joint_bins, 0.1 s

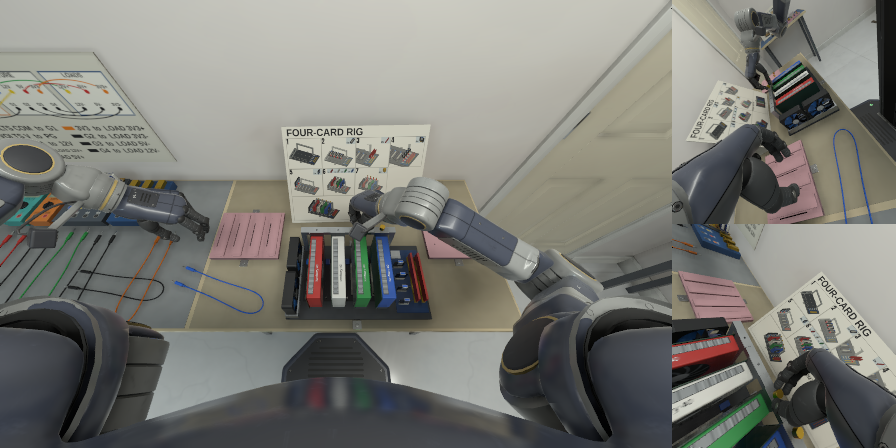R joints 46 55 -85 122 39 -81 35, 413 -65 153, 1 0 -100, 86 52 0, 10, tips 15 33 125, 24 58 126, 6 58 125, -10 43 56, -22 42 51. L joints 92 93 -93 100 128 -76 -77, 351 333 208, 0 0 -100, -18 98 0, 39, tips 15 -20 124, 23 -73 125, 7 -74 125, -10 -40 66, -21 -39 59. Torso joints 618. Base. Head 0 57. Camera 102 1 645, 54 0 -84, 0 -100 0

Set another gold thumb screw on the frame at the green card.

127 133 136 129 139 124 125 56 128 125 128 128 132 128 128 132 128 128 126 131 128 127 129 128 128 128 128 128 128 128 103 128 128 128 128 128 128 128 128 128 128 128 128 128 128 128 128 128 128 128 128 128
